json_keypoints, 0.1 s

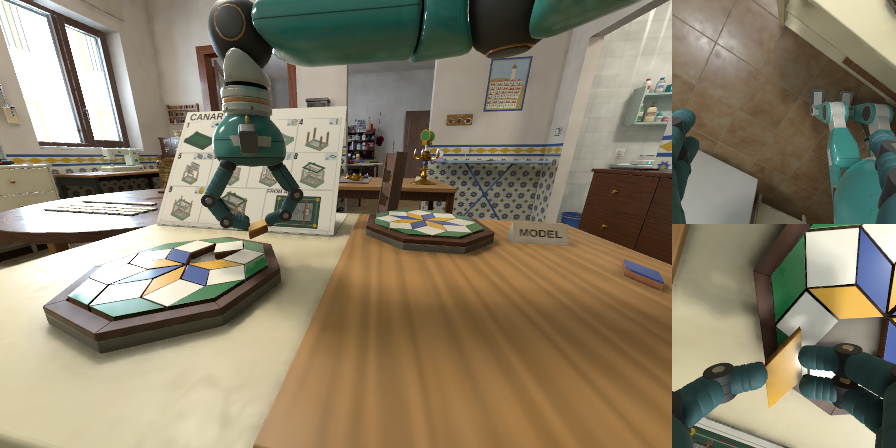R 534 -29 58, 0 1 -100, -3 100 1, 20, tips 0 -20 130, 12 18 131, -12 18 131. L 289 357 268, 0 0 -100, 0 -100 0, 126, tips 0 75 145, 12 -74 147, -12 -74 147. Base. Head -19 16. Camera 181 -30 157, 91 -31 -27, -32 -95 0
{"right": {"points": [534.1, -30.1, 177.7, 534.6, -49.1, 57.5, 533.5, -8.7, 57.9], "thumb": [0.0, -19.8, 129.5], "index": [11.5, 17.6, 130.6], "middle": [-11.5, 17.7, 130.8]}, "left": {"points": [289.7, 357.0, 387.9, 289.3, 283.5, 268.2, 289.2, 429.6, 267.7], "thumb": [0.0, 75.1, 145.4], "index": [11.5, -74.0, 146.6], "middle": [-11.5, -74.0, 146.6]}, "base": [0.0, 0.0, 0.000], "head": [-0.325, 0.277]}

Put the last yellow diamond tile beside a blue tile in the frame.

{"right": {"points": [536.3, 15.4, 173.7, 536.7, 3.7, 53.6, 535.8, 29.4, 53.8], "thumb": [0.0, -14.5, 126.8], "index": [11.5, 13.3, 128.9], "middle": [-11.5, 13.2, 128.7]}, "left": {"points": [289.7, 357.1, 388.2, 289.3, 283.5, 268.5, 289.3, 429.6, 267.9]}, "base": [0.0, 0.1, 0.000], "head": [-0.323, 0.278]}
